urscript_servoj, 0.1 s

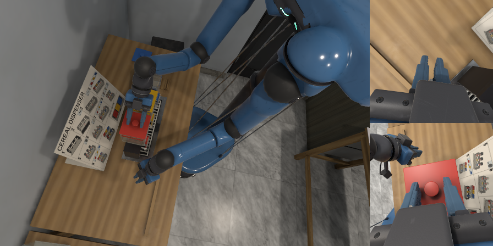R joints -36 20 99 24 -87 -34, 479 191 348, 15 61 -77, 97 -24 0, 42. L joints 23 -7 99 0 -62 0, 468 384 144, 46 20 -87, 40 -92 0, 14. Torso joints 805. Base. Camera 450 506 1179, -19 -35 -92, -98 6 18
servoj([-0.6358, 0.3469, 1.7276, 0.4160, -1.5183, -0.6008]) # right
rq_move(142) # right
servoj([0.4080, -0.1200, 1.7216, -0.0024, -1.0812, 0.0006]) # left
rq_move(218) # left
set_torso([0.805])
set_base([0.000, 0.000, 0.0000])

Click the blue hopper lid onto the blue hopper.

servoj([-0.6305, 0.3417, 1.7447, 0.4188, -1.5312, -0.5999]) # right
set_base([0.000, 0.000, -0.0003])
